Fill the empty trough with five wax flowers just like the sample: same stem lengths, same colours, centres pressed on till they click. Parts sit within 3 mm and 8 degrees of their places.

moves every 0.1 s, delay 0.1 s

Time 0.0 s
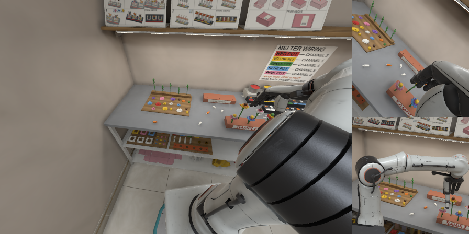C545 R608599353500600500490500599136t521485675i530648677m506649678r482650673l460647646e532532262

hold
B503502500
B511508500
B523515500
R497500502 B533522500
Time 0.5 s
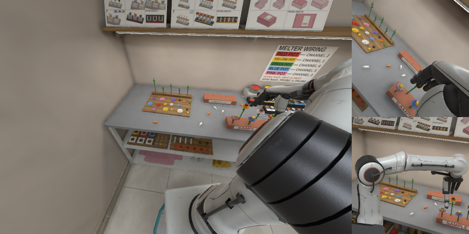C545 R608599353500600500490500599136t521484675i530648677m506649678r482650673l460647646e533532262

B542528500
B547533500
B550535500
B550535500
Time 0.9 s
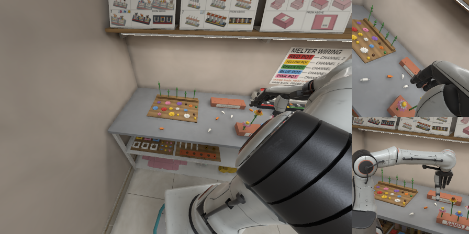C545 R608599353500600500490500599136t521484675i530648677m506649678r482650673l460647646e534532259

B548533500
B544530500
B537525500
B527518500
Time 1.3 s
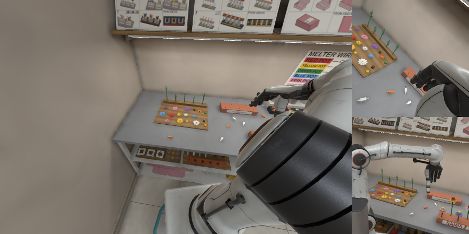C545 R608599353500600500490500599136t521484675i530648677m506649678r482650673l460647646e533532261

B516511500
hold
hold
hold
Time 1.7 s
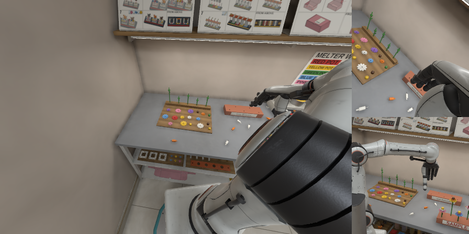C545 R608599353500600500490500599136t521484675i530648677m506649678r482650673l460647646e532532262

hold
hold
hold
Ri498500500m500486500r500495501
Ri495500500m500451489r500467498l502482507
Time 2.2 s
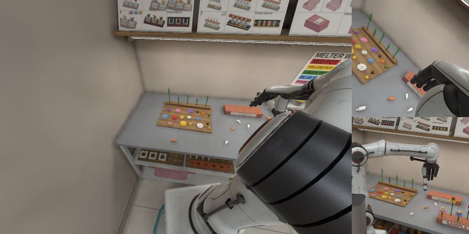C545 R608599353500600500490500599136t521484675i530648677m506649678r482650673l460647646e532532262

Ri493500499m502422457r502419471l506440504
Ri494500499m503431436r503416436l510412472
Rm503463446r503446427l508430436
Rr501485451l503468439
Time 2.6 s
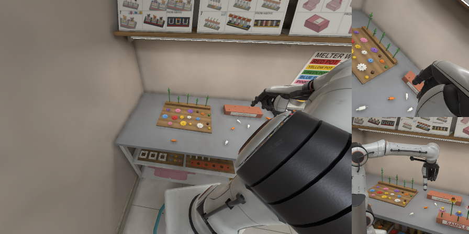C545 R608599353500600500490500599100t521484675i522648676m508563618r485557614l469558621e532532262

Rm500497490r501499481l501497468
Rm501500493r500501495l500503492
Rr501501498l501501496
Rm500501497
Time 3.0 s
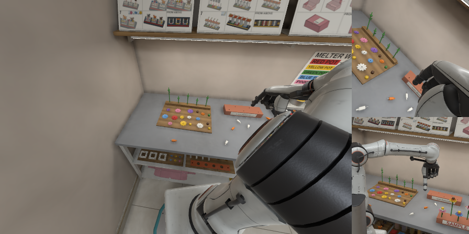C545 R608599353500600500490500599099t521484675i522648676m509561607r486557595l469555588e532532262

Rr500500499
Rl500500498
hold
hold
hold
hold
Rl501500500
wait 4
R490500507500501500500t500502500i499493502
R478502515500503500500t500507501i499486502
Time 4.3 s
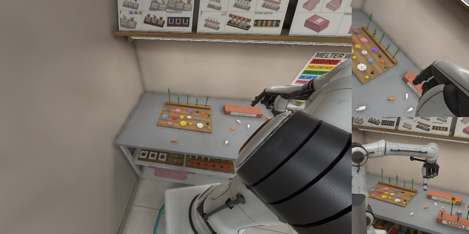C545 R608599353500600500490500599100t521484675i522648676m509562605r486557594l470555585e532532262

R467505521499504499500t500512501i500482502
R461507525499505499500t500515501i500487500
R458508527500505500500t500514501i500489500
R456508528501505500500t500513500i500488500
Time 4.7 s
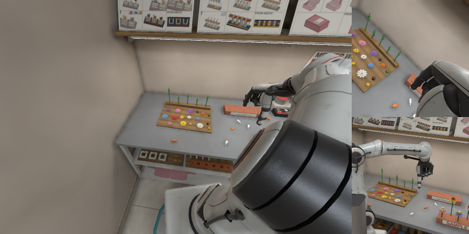C545 R596602362500600498495502600078t522496677i521630678m509562605r486557594l470555585e529532258

R456508526501505500500t500512500i500487500
R455507525501506500500t500511500i500488498
R454507523501506500500t500511500i500488489
R453507522502506500500t500509497i501488481
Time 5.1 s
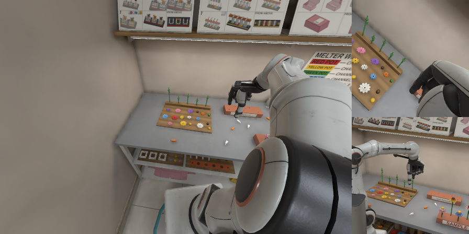C545 R577605374500600497504503600055t522512677i521615678m509562605r486557594l470555585e529533254

R453508521502506500500t500509493i500496491
R453508520502506501500t500510486i501497491
R452508519502506501500t501508484
R453508518502505500500t500504491
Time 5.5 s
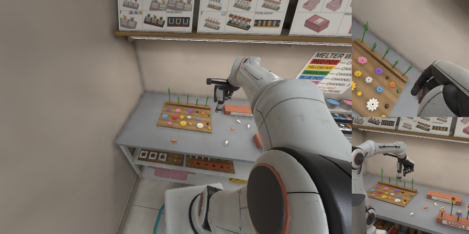C545 R557609383500600498514502599037t522525670i522605663m509562605r486557594l470555585e532533252

R453508519501505500500t499502497i500499499
R453508519501506501500t500504501i501496499m500500498r500500498l500500498
R453508519501506501500t500501499i500499500m501500500r500500499l501500500
R453508519501506501500t500502499i500497499m500500499r500500499l500500499
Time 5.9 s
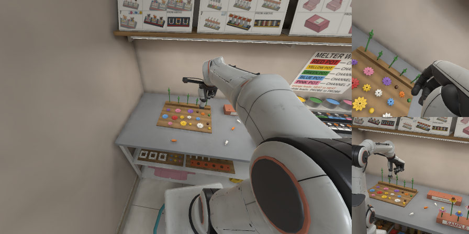C545 R537612392501600498523501597030t522530661i523601658m509562605r486557594l470555584e534532258

R454508518501506501500t501499496i500502500m500500501r500500501l500500501
R457508517501505501500i500502500
R465508514501504501500m500500501
R477507510501503501500
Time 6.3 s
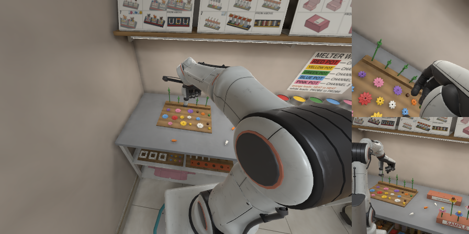C545 R517616400501600499532501595029t523531657i523601658m509562605r486557593l469555584e533532269

R489503504
hold
R501499499
hold
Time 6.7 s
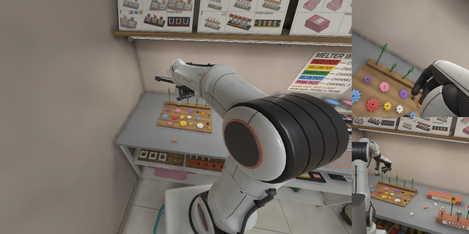C545 R510618403500600500534500594030t523531657i523602658m509562605r486557593l469555584e532533273

R501500499500500500500
hold
R497504501500501500500
R490513505500502500500
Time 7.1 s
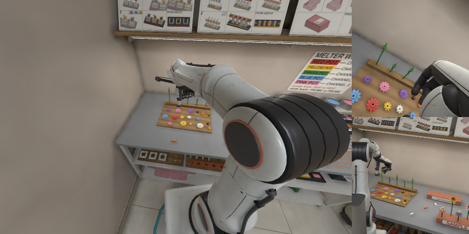C545 R510619404500600500535500594030t523531657i523602658m509562605r486557593l469555584e531533274

R482523509500504500500
R476532512500506500500
R473537513500508500500
R471538514500508500500
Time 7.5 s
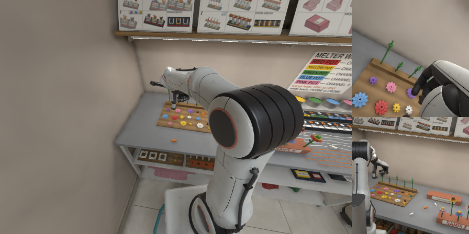C545 R502630408500600499541501591030t523531657i523602658m509562605r486557594l469555584e528534282

R471537514501507500500
R472537514501507500500
R473536513501507500500
R473536513501507501500
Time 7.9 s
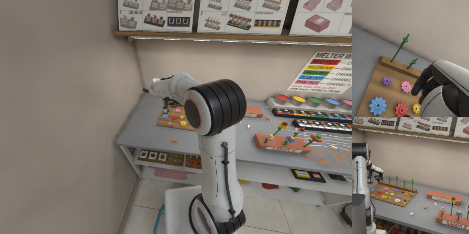C545 R489646415501600499552500586030t523531657i523602658m509562605r486557594l469555584e519540297

R476531511501506501500
R483524508501504500500
R491514504501502500500
R497505501
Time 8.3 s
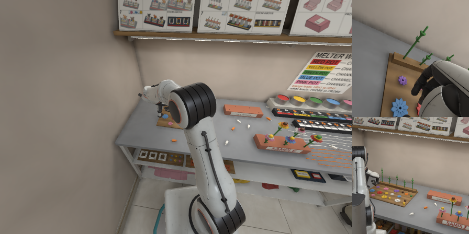C545 R480659419501600499558500581030t523531657i523602658m509562605r486557594l469555584e510548308

hold
hold
hold
R501499500
R501500500
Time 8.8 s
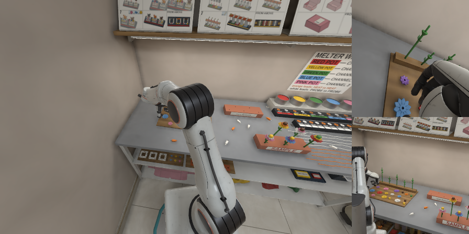C545 R480660420500600500558500581030t523531657i523602658m509562605r486557594l469555584e509549309

R501506501
R501512502
R501516501500499500500
R501516500
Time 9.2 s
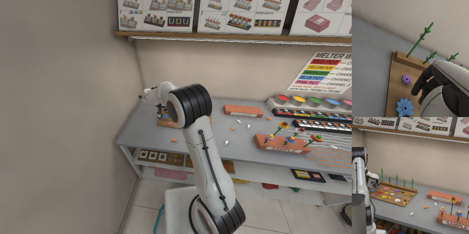C545 R480664421500600500558500581030t523531657i523602658m509562605r486557594l469555584e508551310

R501514499
R501509499
R501504499
hold
